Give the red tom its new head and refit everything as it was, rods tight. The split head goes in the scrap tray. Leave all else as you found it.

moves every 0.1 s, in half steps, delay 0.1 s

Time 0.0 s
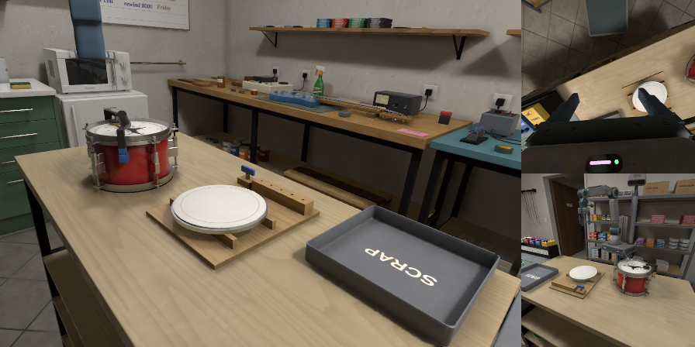C522 R457506335500600500459500591110e376435306

hold
B504500504
B516500513
B531501526
B544502538
R504502505 B553502546
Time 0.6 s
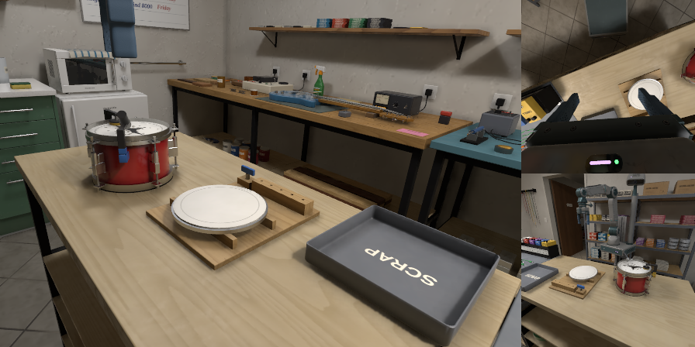C522 R463506344500600501454499589110e381435309

R500500503 B558503548
B558503548
B552502543
B542501533
B529501523
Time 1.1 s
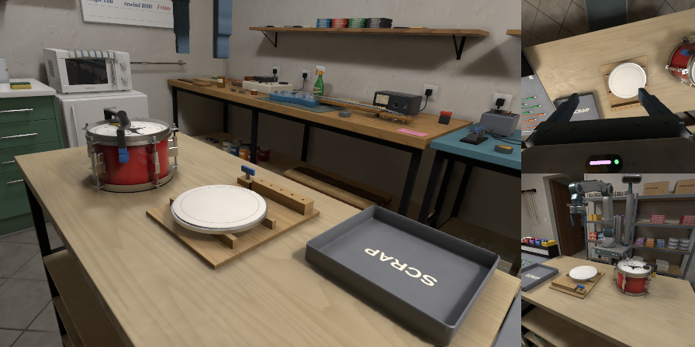C522 R478507379499600500440500580110e403435330

B514500512
R498498496
hold
hold
hold
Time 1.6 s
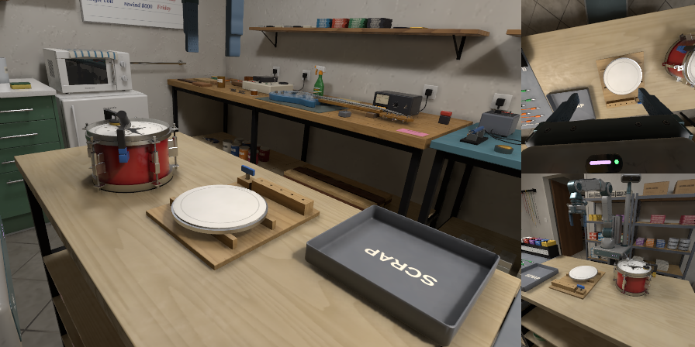C522 R479506384500600500437500578110e408435336

hold
hold
R500478500500500500460
R497458504499502498460
R483446519499508498460
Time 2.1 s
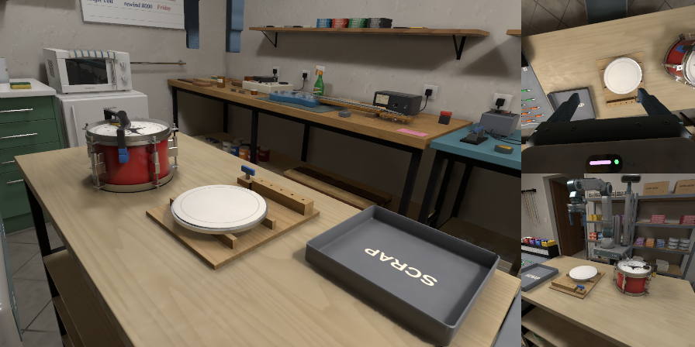C522 R480503385500600500437500578092e408435335

R464452541500516500460
R445486566500524500468
R430522582500530500500
R423540589500534500500
R422542592501536502500
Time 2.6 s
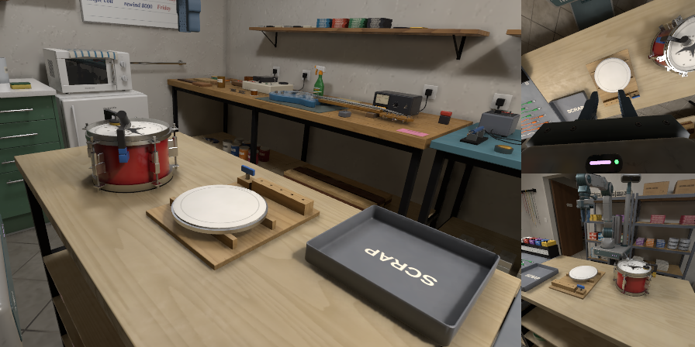C522 R466499400500600499454501589036e406434336

R424542591503536501500
R423542589502534499500
R422540588502534499500
R423540589501536502500
R423542589501536502500
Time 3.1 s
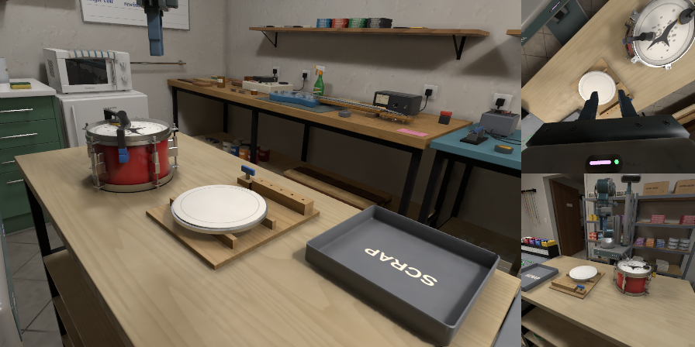C522 R445511424501600500486500599036e404436346

R424542591502534499500
R421542590502534499500
R423540589502536499500
R423542589501536502500
R421542590501534502500e469540574
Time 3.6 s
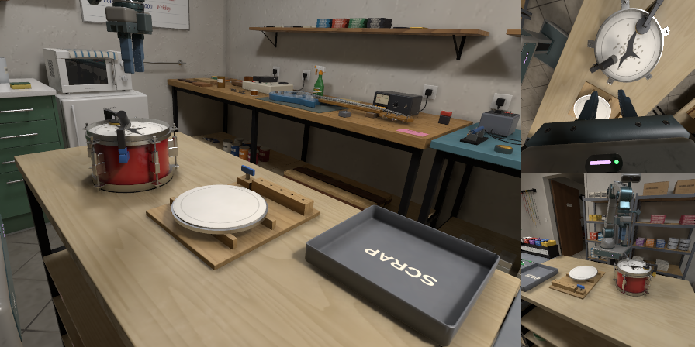C522 R424522448501600499519500598036e401443364

R421542590502534499500
R422540588502534499500
R424540587503534501500
R426540588503534501500
R431538579502532499500
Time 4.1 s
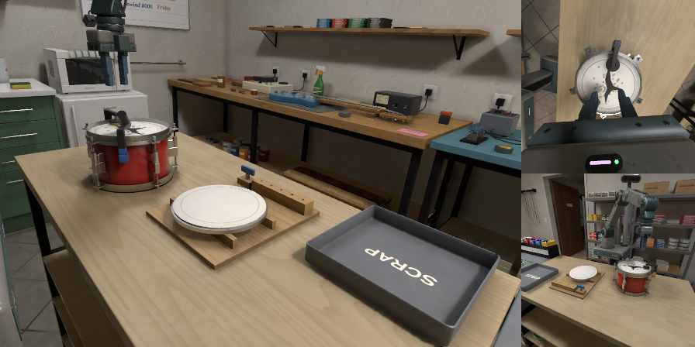C522 R403533472500600500549500587036e393456385

R441532568500526500500
R454524553501520502500
R466520540503516501500
R482510524502510499500
R494502507
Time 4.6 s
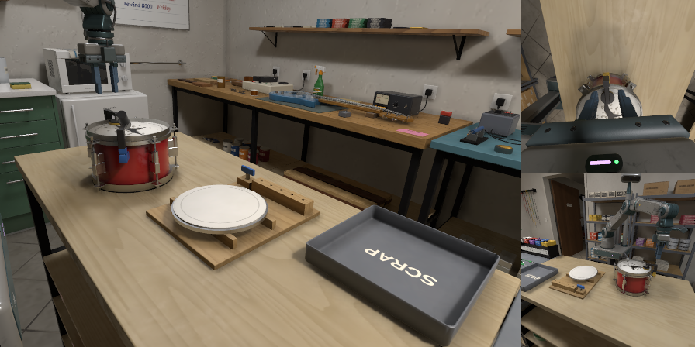C522 R389541488500600500566500575036e386473400

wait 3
R500500500
hold
hold
R503500501
hold
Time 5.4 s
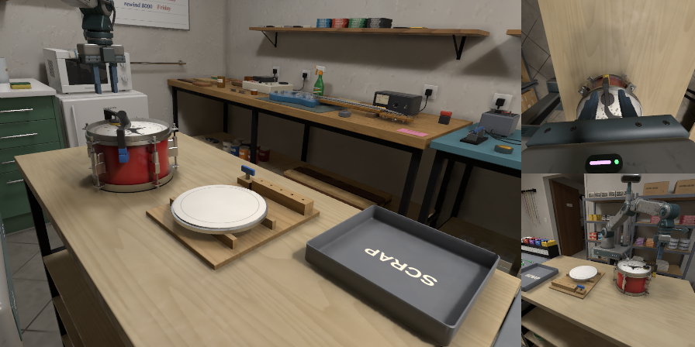C522 R389541488500600500567500574036e386474400

hold
R499498498
R496504495
R492516488500498500500
R492532488
